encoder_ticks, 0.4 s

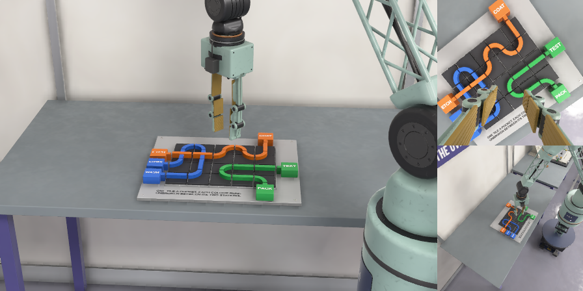R joints 47 32 122 0 26 87, 462 -464 157, 0 -1 -100, -72 70 -1, 56. Torso joints 164. Base. Camera 355 1166 926, 7 -89 -45, -100 -8 0
2583,2416,3433,2046,2338,3043,56,164,0,0,2048

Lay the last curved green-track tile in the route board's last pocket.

2584,2409,3426,2048,2358,3040,90,164,0,0,2048
